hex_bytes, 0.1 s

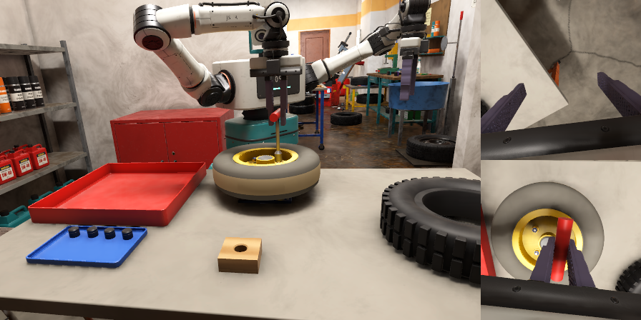R 91 150 839, 0 100 0, 96 0 -29, 21. L 527 119 1014, 0 100 0, 55 0 83, 128. Base. Camera 1197, -2 29 96, 100 6 0

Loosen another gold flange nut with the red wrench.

7FD7F88067FC7F8517FFF800800800800800800000800800800
